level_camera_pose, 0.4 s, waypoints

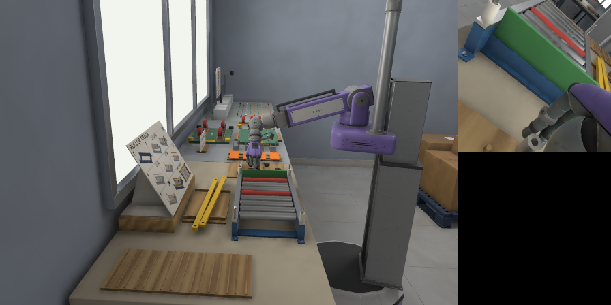R 146 586 1631, 0 100 0, -11 0 -99, 11, tips 15 35 121, 24 62 123, 6 59 122, -8 30 74, -17 31 65. Base. Camera 633, 0 29 96, 100 -1 0
R537646658500600500489500401011t500500500i500500500m500500500r500500500l500500500 B500500500

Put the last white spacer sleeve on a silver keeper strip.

R533628643500600501487501401000t500509497i499497499m500495499r500498494l501500495
